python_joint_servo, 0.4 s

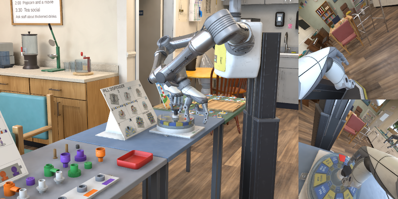R joints 59 64 -95 118 -75 42 103, 326 -149 130, 0 0 -100, -55 84 0, 29, tips 13 19 134, 16 83 136, 7 47 77, -11 43 69. L joints 77 82 -107 119 -85 88 19, 326 398 203, -1 0 -100, 87 -50 -1, 35, tips 13 -15 134, 16 -86 135, 7 -47 80, -11 -43 71. Torso joints 822. Base. Camera 659 1918 600, -8 -98 -20, -100 8 0
right.servo_j([1.033, 1.117, -1.656, 2.059, -1.315, 0.736, 1.802])
right.gripper.move(0.029)
right.move_thumb(0.013, 0.019, 0.134)
right.move_index(0.016, 0.083, 0.136)
right.move_middle(0.007, 0.047, 0.077)
right.move_ring(-0.011, 0.043, 0.069)
left.servo_j([1.343, 1.433, -1.870, 2.081, -1.486, 1.544, 0.331])
left.gripper.move(0.035)
left.move_thumb(0.013, -0.015, 0.134)
left.move_index(0.016, -0.086, 0.135)
left.move_middle(0.007, -0.047, 0.080)
left.move_ring(-0.011, -0.043, 0.071)
torso.move(0.822)
base.move(0.000, 0.000, 0.000)

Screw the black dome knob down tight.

right.servo_j([1.161, 0.877, -1.688, 1.922, -1.274, 1.227, 1.210])
right.move_index(0.016, 0.082, 0.136)
right.move_middle(0.007, 0.047, 0.080)
right.move_ring(-0.011, 0.044, 0.071)
left.servo_j([1.343, 1.434, -1.870, 2.083, -1.487, 1.544, 0.332])
left.move_middle(0.007, -0.048, 0.079)
